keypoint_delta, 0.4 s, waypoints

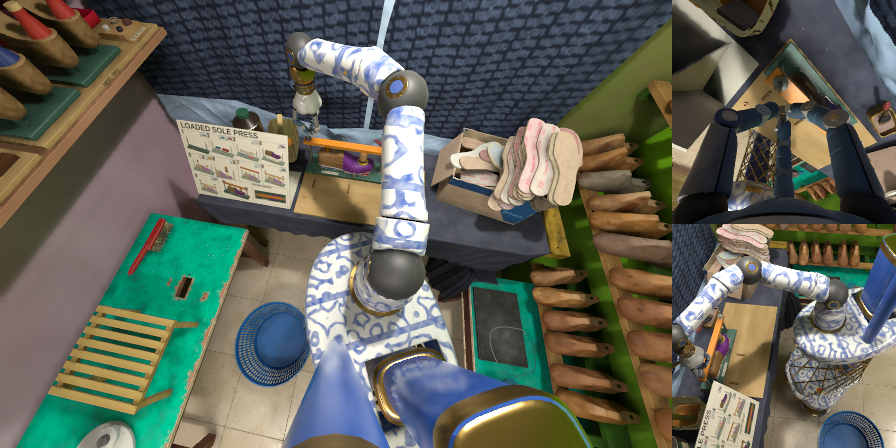R -90 597 638, 0 100 -1, 100 0 7, 13, tips 0 -15 146, 12 7 145, -12 7 145. Base. Head -15 66. Camera 1570, 0 91 41, 100 0 0

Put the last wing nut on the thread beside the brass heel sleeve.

R485499511513499500487499502t500507497i496495498m505495497 B501500500 E500495
